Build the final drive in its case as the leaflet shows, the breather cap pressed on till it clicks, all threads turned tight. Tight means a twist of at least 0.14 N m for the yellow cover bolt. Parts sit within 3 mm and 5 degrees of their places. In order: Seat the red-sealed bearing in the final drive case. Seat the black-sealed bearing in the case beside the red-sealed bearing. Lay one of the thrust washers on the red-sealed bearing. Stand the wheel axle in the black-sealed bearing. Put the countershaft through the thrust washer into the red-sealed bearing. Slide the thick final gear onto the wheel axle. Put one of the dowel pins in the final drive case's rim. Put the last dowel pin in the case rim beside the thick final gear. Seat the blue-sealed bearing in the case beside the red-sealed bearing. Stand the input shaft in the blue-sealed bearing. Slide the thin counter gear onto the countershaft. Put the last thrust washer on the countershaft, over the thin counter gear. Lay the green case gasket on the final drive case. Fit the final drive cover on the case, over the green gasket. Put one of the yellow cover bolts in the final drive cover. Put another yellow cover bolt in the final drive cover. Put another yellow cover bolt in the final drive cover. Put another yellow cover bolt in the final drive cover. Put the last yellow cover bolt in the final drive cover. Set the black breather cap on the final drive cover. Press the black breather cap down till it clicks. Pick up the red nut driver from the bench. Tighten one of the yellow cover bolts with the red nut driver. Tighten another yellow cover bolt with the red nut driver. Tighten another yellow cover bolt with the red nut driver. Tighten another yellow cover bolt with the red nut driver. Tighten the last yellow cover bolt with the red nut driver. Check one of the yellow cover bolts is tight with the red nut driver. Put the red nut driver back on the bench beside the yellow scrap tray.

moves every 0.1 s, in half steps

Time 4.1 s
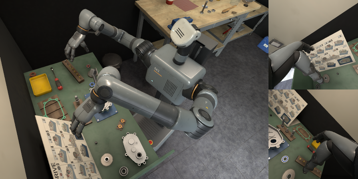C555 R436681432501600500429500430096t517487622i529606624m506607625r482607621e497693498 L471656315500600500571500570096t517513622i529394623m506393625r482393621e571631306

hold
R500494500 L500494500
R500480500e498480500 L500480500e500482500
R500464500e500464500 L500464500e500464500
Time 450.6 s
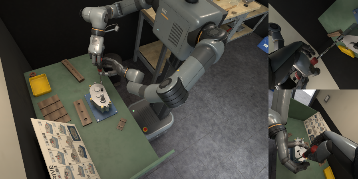C555 R471666406501600500480500402024t516526624i525567625m506566625r486542557e491650510 L472683407402502482517486402052t517488623i527419625m506419624r484419621e549619329

Rt500499500i500502500m500502500
Rt500499500i500502500m500502500
Rt500498500i500503500m500503500
Rt500497500i500504500m500504500
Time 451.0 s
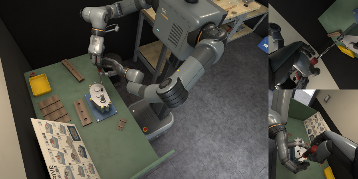C555 R471666406501600500480500402028t516525624i526570625m506569625r486542557e491650510 L472683407402502482517486402052t517488623i527419625m506419624r484419621e549619329

Ri500502500m500503500
Rm500501500r500499505
Ri500499500r500498506
R500500500500492500500t501500500r500498507
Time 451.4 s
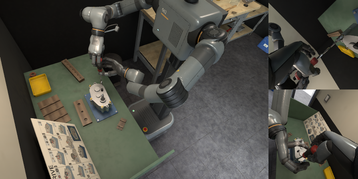C555 R471666406501600500480500402033t516522624i526572625m506571625r487541560e491649510 L472683407402502483517486402052t517488623i527419625m506419624r484419621e549619329

R500500500500470500500r500499505
R500500500500444500500r500500504
R498500502500416500500e478496466
R498500502500398500500
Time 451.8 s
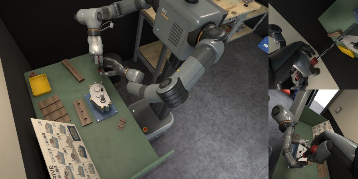C555 R471666407501600501520500402033t517522624i526571625m506571625r487540566e488649506 L472683407402502482517486402052t517488623i527419625m506419624r484419621e549619329

R498500500500390500500r500500501
R498500500500388500500e458480423
R500500498500388500500e454464420
R500498498500388498500e445430430
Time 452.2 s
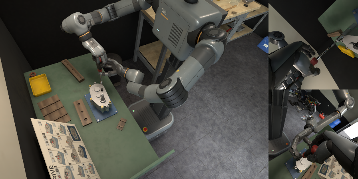C555 R470666407501600500580499441033t517522624i526571625m506571625r487540567e479644491 L472683407402502482517486402052t517488623i527419625m506419624r484419621e549619329

R498498500500390500500e445406438
R498500502500400500500e456408445
R498500502502422500500e471426454
R498498500500448500500t500506500i500495500m500495500e484452469
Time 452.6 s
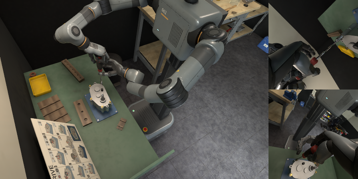C555 R470666407501600501598499520033t517522624i526571625m506571625r487540567e470625479 L472683407402502482517486402052t517488623i527419625m506419624r484419621e549619329

R500498500500474500500i499494500
Rt500506500m500494500
Rt500501499i499494499m500500499
Rt500508498i500497499m500496498
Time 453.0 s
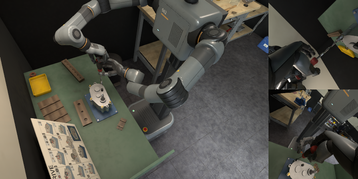C555 R470666407501600501595499531027t517524625i525566625m506569626r487540567e469623477 L472683407402502482517486402052t517488623i527419625m506419624r484419621e549619329

Rt501515496i500495498m500494497r500500497
Rt501518496i500495499m500492498
Rt501514497m500493498r500500497
R502500500500508500500r500500497e498492506
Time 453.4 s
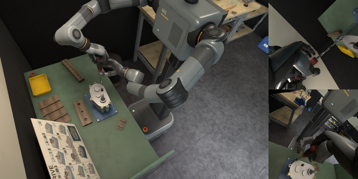C555 R470666407501600501595499531025t517526624i525566625m506569625r487540564e469623477 L472683407402502483517486402052t517488623i527419625m506419624r484419621e549619329

R502500500500530502500r500500497e496484524
R500500502500558502500i500494498r500500497
R500500504500586500500t502515496i499493498m500491497r500500497
R502500502500604500500t502517496i499492498
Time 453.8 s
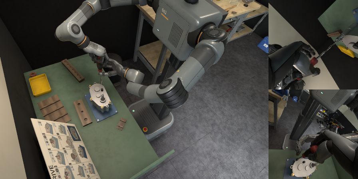C555 R470666406500600501600500491025t516526624i525566625m506569625r487540560e469622486 L472683406402502483517486402052t517488623i527419625m506419624r484419621e549619329

R502500502498610500500r500501497
R502500502498612500500m500491497e531502601
R502500500500612500500
R502500498500610500500t503518495r500501499
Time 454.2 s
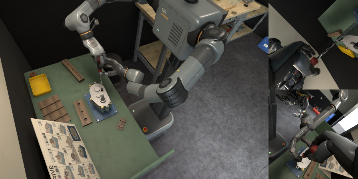C555 R470666407501600501560501420025t516526624i525566625m506569625r487541557e474621507 L472683407402502483517486402052t517488623i527419625m506419624r484419621e549619329

R500500498498604500500
R500500500498594502500
R502500500498562500500
R502500498498532500500
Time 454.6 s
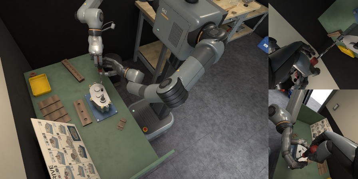C555 R471666407501600500500500400025t517526624i525566625m506569625r487542557e478613517 L472683407402502483517486402052t517488623i527419625m506419624r484419621e549619329

R513502489e504546494
R515500487502506502500e519626481
R498498502502516502500e544664477
R487498509500522500500e557652468
